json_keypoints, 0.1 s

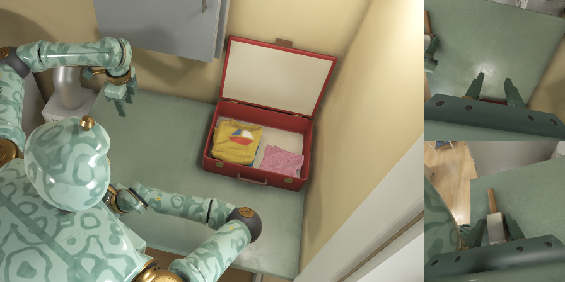R 214 142 16, -31 65 -69, 90 44 0, 46. L 467 234 191, 2 -5 -100, 92 39 0, 45. Base. Camera -27 -379 1114, 50 30 -81, 61 -79 8
{"right": {"points": [251.9, 64.5, 99.0, 184.6, 127.6, 15.5, 243.9, 156.6, 15.7]}, "left": {"points": [465.1, 239.8, 311.1, 496.8, 246.7, 191.1, 437.2, 221.5, 191.3]}, "base": [0.0, 0.0, 0.000]}

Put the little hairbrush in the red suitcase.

{"right": {"points": [251.4, 66.9, 96.6, 186.9, 131.8, 13.2, 242.0, 158.1, 13.3]}, "left": {"points": [465.2, 240.4, 310.9, 496.8, 247.2, 190.9, 437.3, 222.0, 191.3]}, "base": [0.1, -0.2, -0.001]}
